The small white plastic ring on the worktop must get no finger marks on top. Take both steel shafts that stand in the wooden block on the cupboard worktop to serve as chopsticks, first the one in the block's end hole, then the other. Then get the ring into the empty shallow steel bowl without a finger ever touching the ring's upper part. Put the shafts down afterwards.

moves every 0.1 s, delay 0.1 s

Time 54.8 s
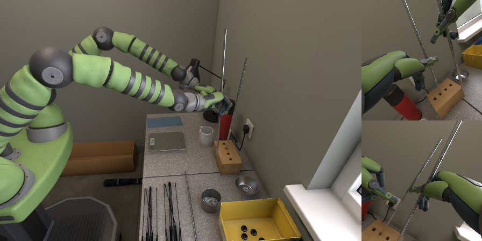C534 R547614437555579526577439522000t555567636i517527619m505528618e419545378 L541631470534591477411539522000t581420618i518473620m505472619e412553499

R508500536 L460490525498504502500t501502501
R508499538 L455492528498503497500
R508500535 L455494526498501493500e462489555
R508499529500501499500 L459495523498499492500e464493551
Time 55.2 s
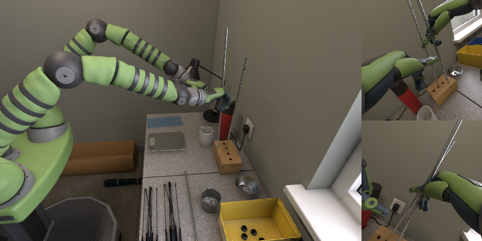C534 R550614449555579526577440521000t555567636i517527619m505528618e419550389 L528628478533591474412539525000t582421618i518473620m505472619e404546505

R508499524 L463497518499499492500t500499500e469493536
R508499519 L467499514499498492500e475489517
R509500517500501500500 L468499513500498492500e478485504
R513500520 L463498517501496492500t500499500
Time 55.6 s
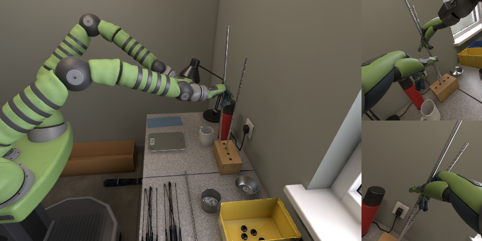C534 R554615458556579525577440521000t555567636i517527619m505528618e420557399 L516627485543586473416549522000t581420618i518473620m505472619e392542519

R518502526 L456497522501494492500
R519505526 L457497522502493493500
R516510523 L463496517502493495500t501501500
R510513515 L476497510t501501500
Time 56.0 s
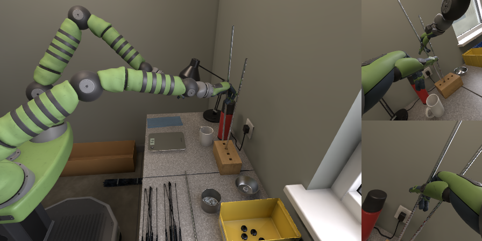C534 R560616467555580524577440520000t555567636i517527619m505528618e422571408 L502626493552582478419556518000t581420618i518473620m505472619e381534518

R506516507 L486498504501497500500
R502513502 L494499501
R500510499 L497499499
R499504499501500500500
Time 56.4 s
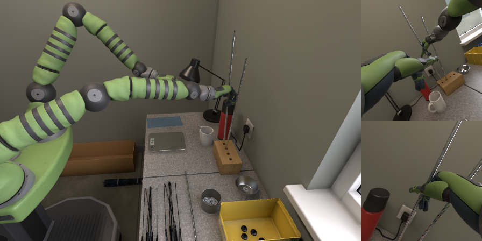C534 R563622470556580524577440520000t555567636i517527619m505528618e425583411 L497625495554582481419557515000t582420618i518473620m505472619e377531517

hold
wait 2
L499499499
hold
R498498496 L500498499
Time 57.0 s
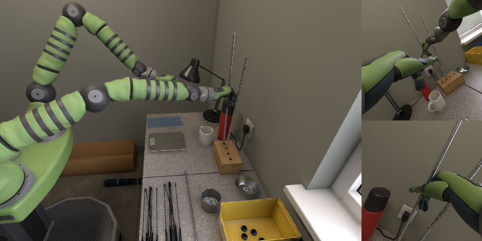C534 R563623470555579525577440520000t555567636i517527619m505528618e425584411 L497625495554582481419556515000t582421618i518473620m505472619e377531517

L500498498
hold
hold
hold
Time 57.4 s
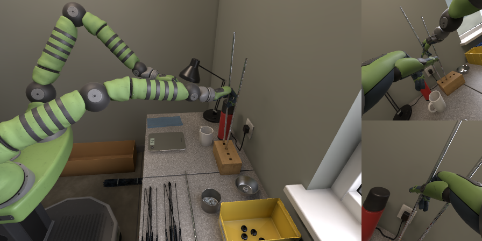C534 R563623469555579525577440520000t555567636i517527619m505528618e425583411 L498625495554582481419556515000t582421618i518473620m505472619e377531517

R498499498
R499500498
R499502498
R499504498
R499505499
R499506498
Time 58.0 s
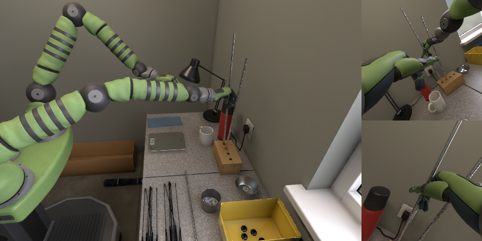C534 R563624469555579525577440520000t555567636i517527619m505528618e425583411 L498625495554582481419556515000t582421618i518473620m505472619e377531517

R499506498
R499505498
R498503498
R498501498
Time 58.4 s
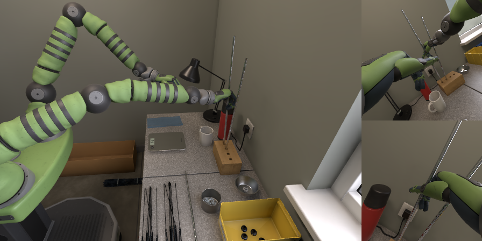C534 R563626469555579525577440520000t555567636i517527619m505528618e426584411 L498625495554582481419556515000t582421618i518473620m505472619e377531517

hold
hold
R499502499
R499507498
R499515498
